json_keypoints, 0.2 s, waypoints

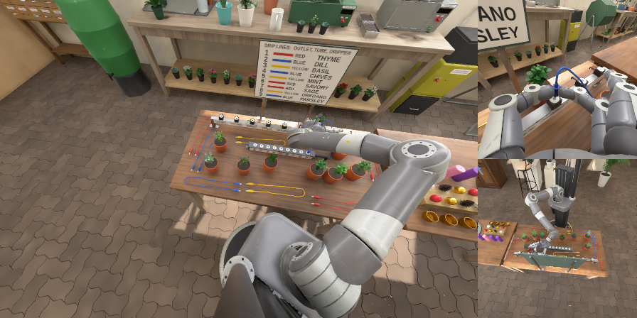R 770 158 151, 90 -25 -35, -25 -97 5, 6, tips 0 -18 159, 30 95 177, 0 11 161, -30 98 175. Base. Head 35 61. Camera -6 195 857, 40 28 -87, 57 -82 0
{"arm": {"points": [661.5, 187.8, 193.1, 772.9, 170.1, 150.0, 766.5, 145.4, 151.2], "thumb": [0.0, -17.5, 158.9], "index": [30.3, 94.7, 176.7], "middle": [0.0, 11.3, 161.3], "ring": [-30.3, 98.3, 175.4]}, "base": [0.0, 0.0, 0.000], "head": [0.612, 1.061]}

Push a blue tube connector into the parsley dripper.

{"arm": {"points": [661.4, 187.6, 192.9, 772.1, 167.3, 149.9, 767.1, 147.9, 150.8], "thumb": [0.0, -0.5, 147.9], "index": [30.3, 94.6, 176.8], "middle": [0.0, -14.2, 143.8]}}
